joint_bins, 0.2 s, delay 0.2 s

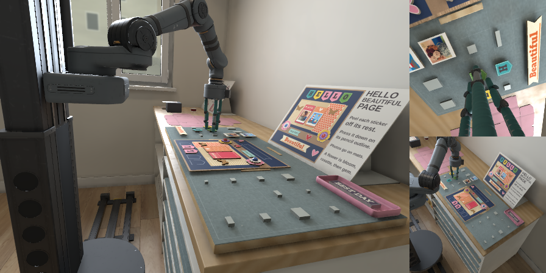R joints 36 -75 55 84 -12 48 91, 526 180 41, 0 0 -100, -91 -41 0, 41. Torso joints 752. Base. Camera 220 -791 251, 26 93 -25, 97 -25 7

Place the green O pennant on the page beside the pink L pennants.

128 128 125 129 127 131 127 70 128 128 128 128
